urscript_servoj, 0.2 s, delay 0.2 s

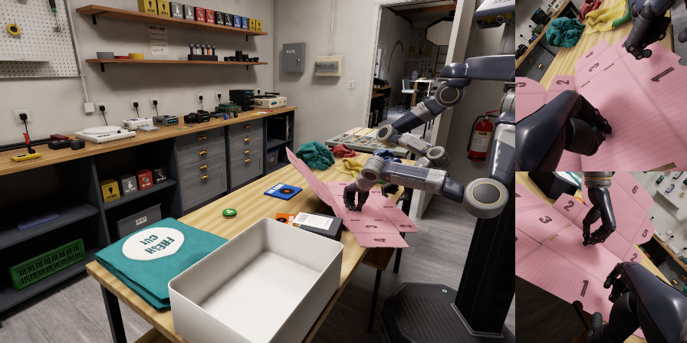R joints 29 43 -133 114 -16 -98 107, 310 -30 824, 20 0 -98, 98 1 20, 28, tips 17 17 106, 16 76 108, 6 44 74, -10 40 66, -22 39 60. L joints 38 40 -76 79 68 -66 -54, 466 51 815, 1 -1 -100, -16 99 -1, 0, tips 13 -46 119, 22 -44 123, 3 -49 124, -12 -51 122, -27 -53 110. Torso joints 614. Base. Camera 747 1115 1336, 10 -94 -33, -99 -10 -1
servoj([0.5137, 0.7508, -2.3155, 1.9885, -0.2785, -1.7087, 1.8657]) # right
rq_move(182) # right
set_thumb([0.017, 0.017, 0.106]) # right
set_index([0.016, 0.076, 0.108]) # right
set_middle([0.006, 0.044, 0.074]) # right
set_ring([-0.010, 0.040, 0.066]) # right
set_little([-0.022, 0.039, 0.060]) # right
servoj([0.6691, 0.7041, -1.3182, 1.3749, 1.1897, -1.1478, -0.9437]) # left
rq_move(255) # left
set_thumb([0.013, -0.046, 0.119]) # left
set_index([0.022, -0.044, 0.123]) # left
set_middle([0.003, -0.049, 0.124]) # left
set_ring([-0.012, -0.051, 0.122]) # left
set_little([-0.027, -0.053, 0.110]) # left
set_torso([0.614])
set_base([0.000, 0.000, 0.0000])

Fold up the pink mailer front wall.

servoj([0.6631, 0.6457, -2.3547, 1.9498, -0.3925, -1.6331, 1.7602]) # right
rq_move(181) # right
set_thumb([0.016, 0.017, 0.107]) # right
set_index([0.016, 0.076, 0.107]) # right
set_middle([0.006, 0.044, 0.075]) # right
servoj([0.6654, 0.6953, -1.3249, 1.3459, 1.1852, -1.1407, -0.9612]) # left
rq_move(254) # left
set_thumb([0.010, -0.041, 0.120]) # left
set_index([0.026, -0.053, 0.126]) # left
set_middle([0.002, -0.052, 0.126]) # left
set_base([0.000, 0.000, 0.0003])
